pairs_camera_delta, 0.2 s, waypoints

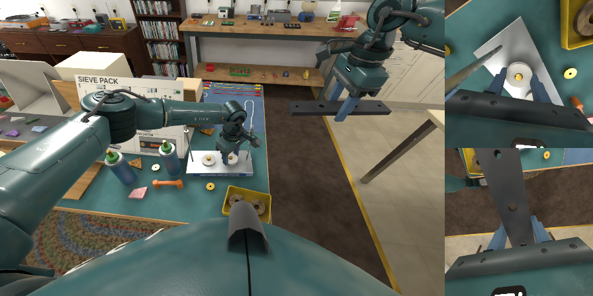R 293 -99 452, 1 66 75, -1 -75 66, 47. L 32 36 664, 0 65 76, -70 55 -46, 49. Base. Head 6 49. Camera 1379, 0 -66 -75

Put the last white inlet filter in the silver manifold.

R: position x=+0 y=+0 z=-1 grip=-12 | L: position x=+0 y=+3 z=+4 rotation rx=+0.0 ry=+0.1 rz=+0.0 grip=-10 | base forward=+0 left=+0 turn_left=+0.0
